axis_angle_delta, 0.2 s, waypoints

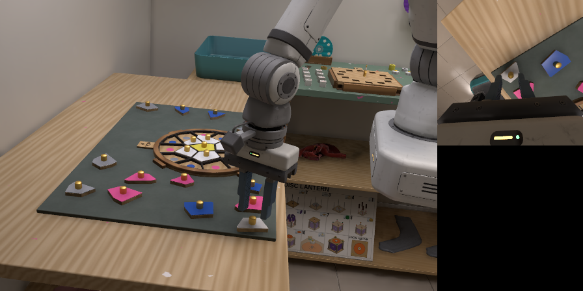R 371 410 50, 1 0 -100, 96 -29 1, 32. Camera 269 1085 447, 23 -89 -39, -96 -28 7

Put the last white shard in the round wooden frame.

position: 0.1 -0.1 -1.3
